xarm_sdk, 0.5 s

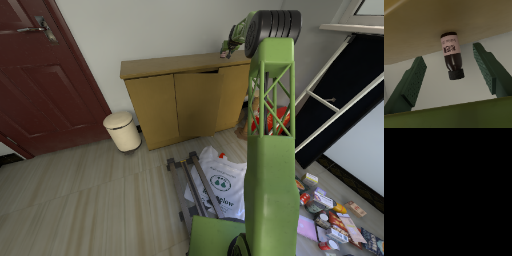R 1205 98 862, 83 14 -54, -17 98 -2, 74. Base. Head 8 42. Camera 23 206 1096, 73 10 -67, 14 -99 0
arm.set_servo_cartesian([1205.2, 97.6, 861.7, -178.0, 57.2, -168.4])
arm.set_gripper_position(609)
base.move(0.0, 0.0, 0.0)
head.move(8.0, 42.1)

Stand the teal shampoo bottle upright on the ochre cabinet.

arm.set_servo_cartesian([1059.0, 63.7, 878.2, -171.1, 47.4, -161.9])
base.move(-0.1, 0.1, 0.0)
